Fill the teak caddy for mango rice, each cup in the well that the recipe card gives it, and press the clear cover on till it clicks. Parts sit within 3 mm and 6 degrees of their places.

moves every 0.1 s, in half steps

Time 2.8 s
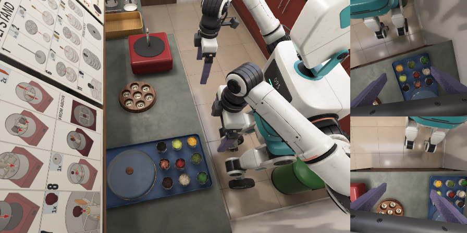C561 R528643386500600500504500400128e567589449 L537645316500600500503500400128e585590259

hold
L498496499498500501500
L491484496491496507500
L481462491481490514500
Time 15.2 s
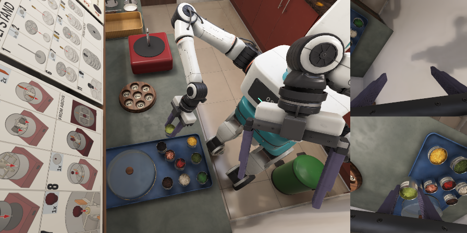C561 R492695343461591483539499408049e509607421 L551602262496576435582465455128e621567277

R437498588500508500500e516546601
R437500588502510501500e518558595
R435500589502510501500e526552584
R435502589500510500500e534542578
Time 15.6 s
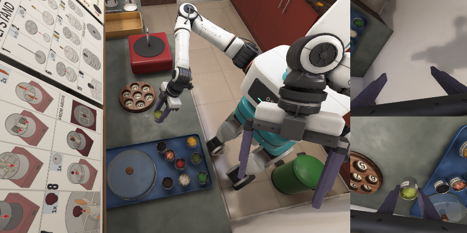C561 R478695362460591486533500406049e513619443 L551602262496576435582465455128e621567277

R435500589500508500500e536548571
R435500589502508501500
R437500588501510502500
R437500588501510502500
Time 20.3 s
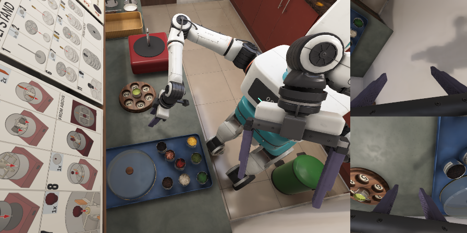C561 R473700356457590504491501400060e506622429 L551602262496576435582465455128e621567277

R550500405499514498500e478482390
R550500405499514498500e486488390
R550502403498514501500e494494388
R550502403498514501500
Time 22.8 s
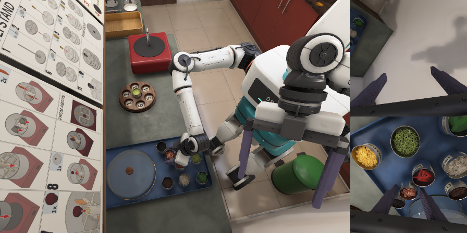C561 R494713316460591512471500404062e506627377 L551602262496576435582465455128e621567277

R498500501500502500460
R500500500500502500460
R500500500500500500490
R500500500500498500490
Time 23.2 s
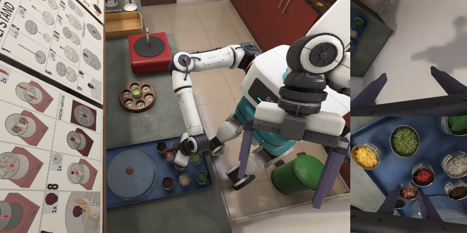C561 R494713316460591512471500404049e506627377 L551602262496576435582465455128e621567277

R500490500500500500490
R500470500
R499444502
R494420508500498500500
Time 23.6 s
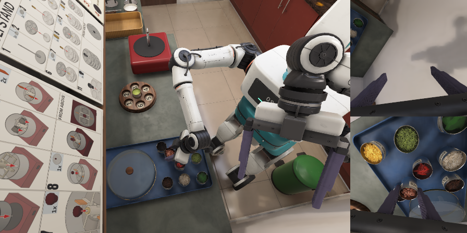C561 R493704317460591512471500404049e506624379 L551602262496576435582465455128e621567277

R479422529500496500500
R456450558500492500500
R439478579500490500500e485484596
R433492589502488499500e491490600
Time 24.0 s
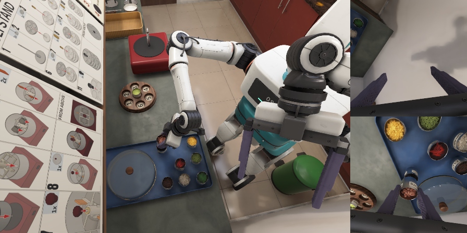C561 R483695330459591509477500403049e503618394 L551602262496576435582465455128e621567277

R435498589502488501500
R435500587501488502500
R435500587500488500500
R433500589502488499500
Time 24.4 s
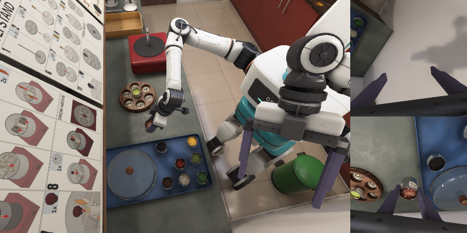C561 R470695347459591506486500401049e503619417 L551602262496576435582465455128e621567277

R433498587502488501500
R435498587500488500500
R435500589500488500500e525516576
R435502589501488502500e527514567
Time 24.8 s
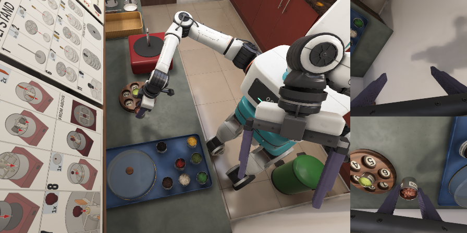C561 R454695369458591501497500400049e508623436 L551602262496576435582465455128e621567277

R435502587501488502500e527516559
R435504587500488500500
R438506582500488500500
R446508573501490502500
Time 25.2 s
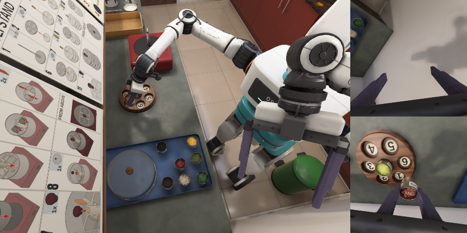C561 R440696387458591497506499400049e514627447 L551602262496576435582465455128e621567277

R456510558502492501500
R470510542502494501500
R482506524
hold
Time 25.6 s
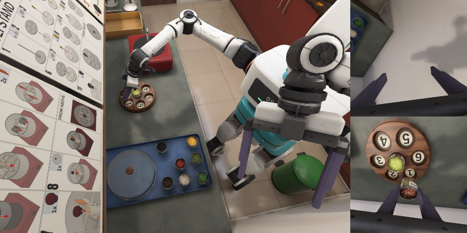C561 R434698395458591496509500400049e515630450 L551602262496576435582465455128e621567277

R500498500500500500500
R502498499
hold
R500510500
R500528500
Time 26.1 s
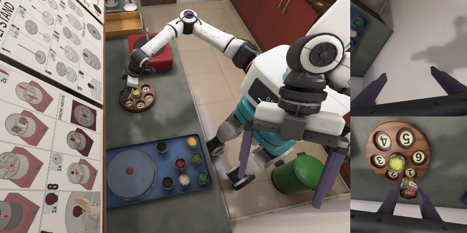C561 R434698395458591496510500400049e515630450 L551602262496576435582465455128e621567277

R500542500
R500544500
R502542499
R502534499
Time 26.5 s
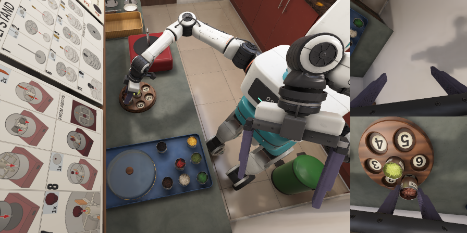C561 R434708395458591496509500400049e515632450 L551602262496576435582465455128e621567277

R500526500
R500518500
R500510500
hold
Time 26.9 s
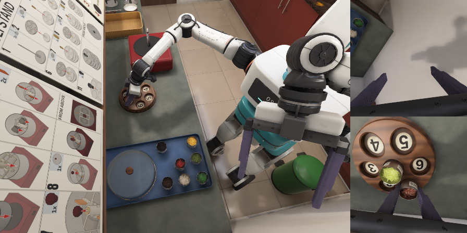C561 R434712395458591496509500400049e514633449 L551602262496576435582465455128e621567277

hold
hold
R500502500500500500511
hold
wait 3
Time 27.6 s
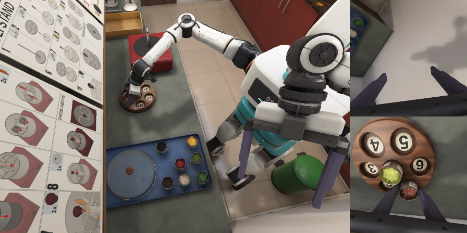C561 R434712395458591496509500400060e514633449 L551602262496576435582465455128e621567277

hold
R500488500
R500468500e502486501
R512452490
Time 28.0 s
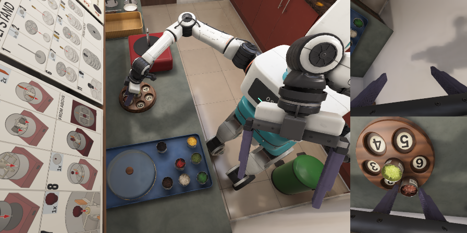C561 R434708395458591496509500400060e515632450 L551602262496576435582465455128e621567277

R534446474
R559456459
R578476443
R586492437
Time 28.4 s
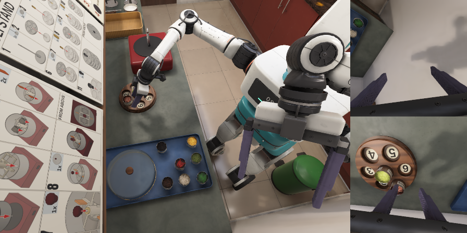C561 R448700385458590496509500400060e516630451 L551602262496576435582465455128e621567277

R589498434
R589500434e486486479
R590502435e481482470
R590502435e479480460
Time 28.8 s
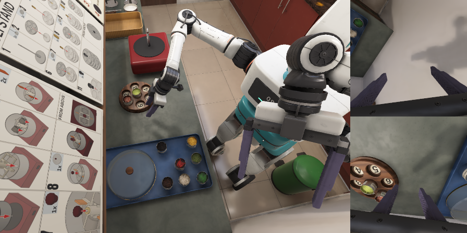C561 R468700370457590496509500400060e513627447 L551602262496576435582465455128e621566277

R590502435e476480451
R589500434
R589500434
R590502435
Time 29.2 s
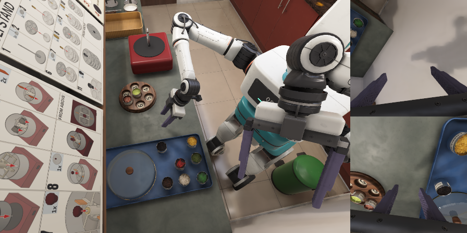C561 R488700356457590496509501400060e507623433 L551602262496576435582465455128e621567277

R590502435
R589502434e479480402
R589506434e485484392
R585510439e493490392
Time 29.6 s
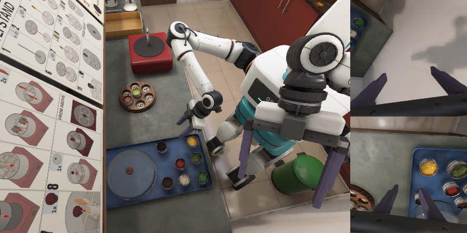C561 R508701342457590496509501400060e503619411 L551602262496576435582465455128e621567277

R576512446
R559512457
R541512468
R524510483
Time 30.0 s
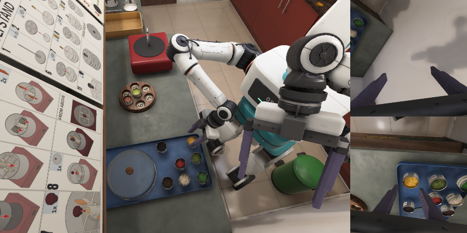C561 R519703334458590497509501400060e503619392 L551602262496576435582465455128e621567277

R510504493
hold
hold
R498516501499500498504
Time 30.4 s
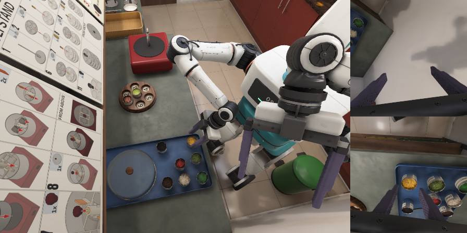C561 R521704333458591496509500400060e504620390 L551602262496576435582465455128e621567277

R500530500
R500534500
R500532500
R500526500
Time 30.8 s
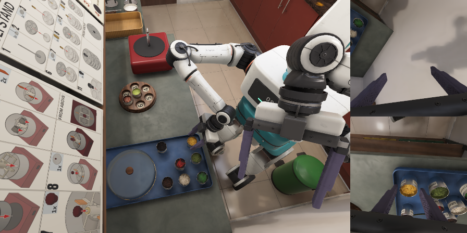C561 R521711333458591496509500400064e503624389 L551602262496576435582465455128e621567277

R500518500
hold
R500502500
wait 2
R500500500500500500460
R500500500500500500460
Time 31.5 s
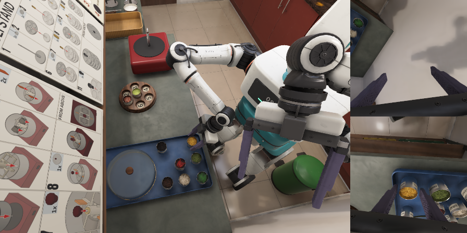C561 R521713333459591496509500400064e503625389 L551602262496576435582465455128e621567277

R500500500500500500460
R500500500501500502460
R500500500500500500490
R500500500500500500490
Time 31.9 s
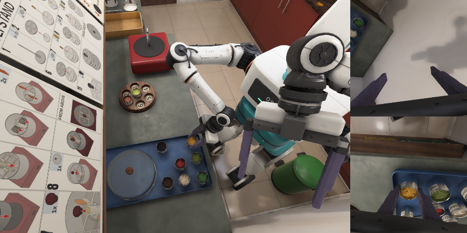C561 R521713333458591496509500400049e503625388 L551602262496576435582465455128e621567277

R500490500500500500490
R500472500
R498446501
R495422504
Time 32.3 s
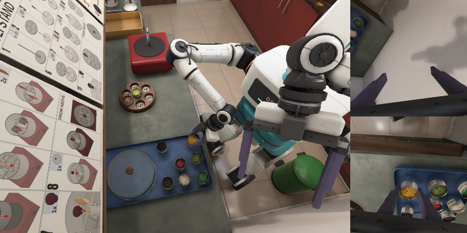C561 R521707333458591496509500400049e503622390 L551602262496576435582465455128e621567277

R475424522500504500500
R446448546500510500500e500474581
R425474565500512500500e501490599
R418490571501512502500
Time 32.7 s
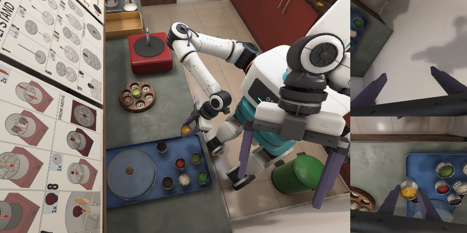C561 R510695342459591498504500400049e503616407 L551602262496576435582465455128e621567277

R418498571501514502500
R418500571501514502500
R416500571501514502500
R418500573500514500500
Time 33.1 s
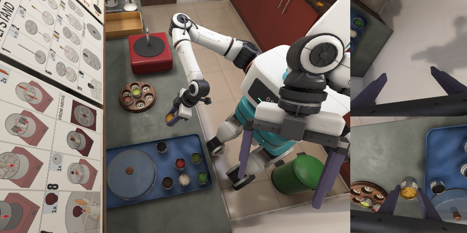C561 R494695355458591502495499400049e506620429 L551602262496576435582465455128e621567277

R418500573502514499500e525512566
R418500571501514502500
R417498569501514502500
R418498571501514502500
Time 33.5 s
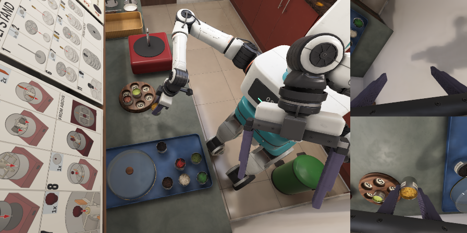C561 R473695373459591507483500401049e511624442 L551602262496576435582465455128e621567277

R418500571501514502500
R418500571501514502500
R418500571501514502500
R418500571501514502500
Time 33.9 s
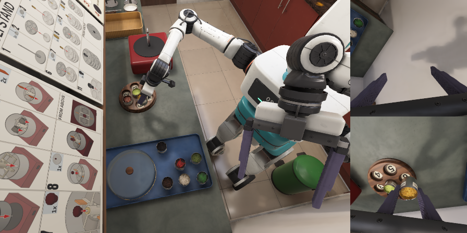C561 R457695387460591511474500403049e515628449 L551602262496576435582465455128e621567277

R418500571500512500500e504500505
R420502570500512500500e499494498
R425504565501512502500e493500491
R433508556501512502500
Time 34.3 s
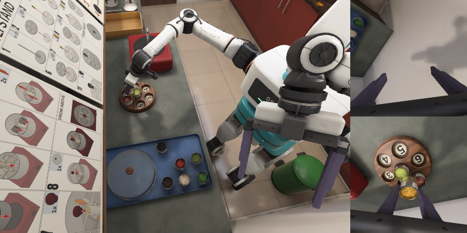C561 R439695403461591514465500406049e515628449 L551602262496576435582465455128e621567277

R444508545501510502500
R461508532501506502500
R480506516
R493502506
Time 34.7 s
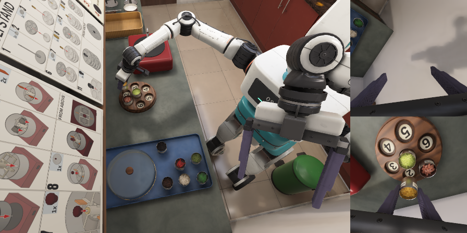C561 R428698412462591517459500409049e513629447 L551602262496576435582465455128e621567277

hold
hold
hold
hold
R499518498
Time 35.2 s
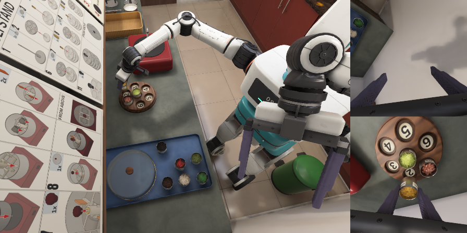C561 R428698412462591517459500409049e513629447 L551602262496576435582465455128e621567277

R499536498
R500544500
R502544499
R502538501
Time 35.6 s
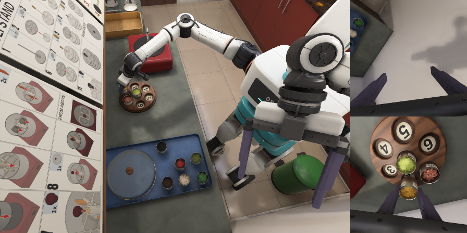C561 R428707412462591517459500409049e512632446 L551602262496576435582465455128e621567277

R500530500
R500522500500502500500
R500514500
R500508500
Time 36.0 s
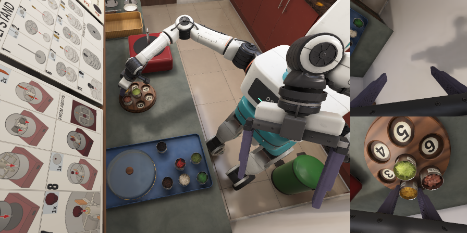C561 R428712412462591517458500409049e512633445 L551602262496576435582465455128e621567277

hold
hold
R500500500500500500511
hold
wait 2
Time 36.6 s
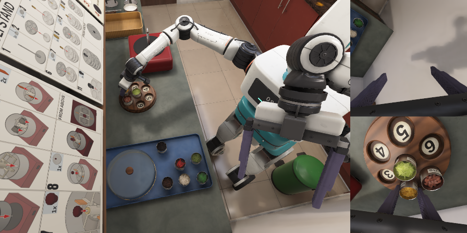C561 R428712412462591517458500409058e512633445 L551602262496576435582465455128e621567277

hold
hold
R500498500
R500482500
R501464498500498500500
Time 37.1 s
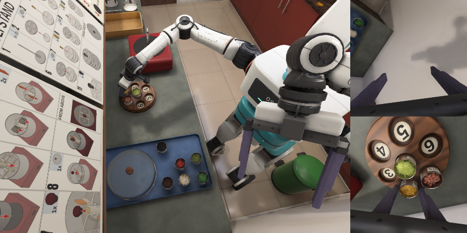C561 R428711412462591517458500409060e512633445 L551602262496576435582465455128e621567277

R513450480500496500500
R527448457500494500500
R542464434500490500500e501480498
R554484417500486500500e494480487
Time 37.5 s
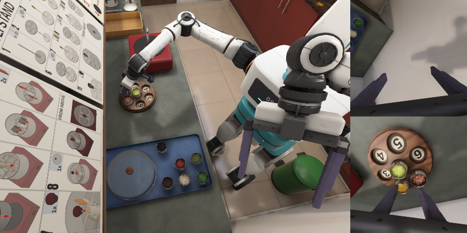C561 R435700401460591515464499407060e513629446 L551602262496576435582465455128e621567277

R558496409502484499500
R558500409500484500500
R556502412499484498500
R556500412499484498500
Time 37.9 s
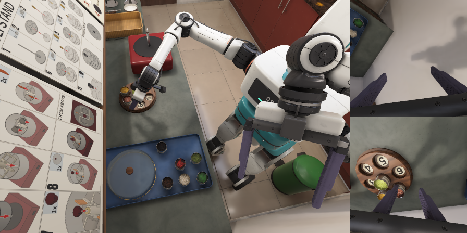C561 R448700381459590510476500403060e510627441 L551602262496576435582465455128e621567277

R558500411499486498500
R558500409500486500500
R558500409500484500500e481484447
R558502411499484498500e482484443
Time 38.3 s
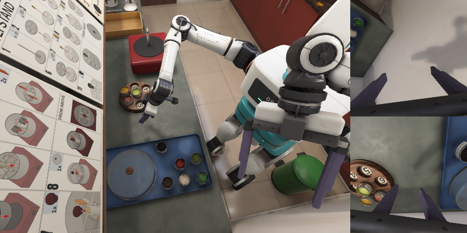C561 R461700361458590506487500401060e506625431 L551602262496576435582465455128e621567277

R558500411499484498500e483488440
R558500409500484500500e485490438
R558502409500484500500e487492431
R558500409498484499500e491494430
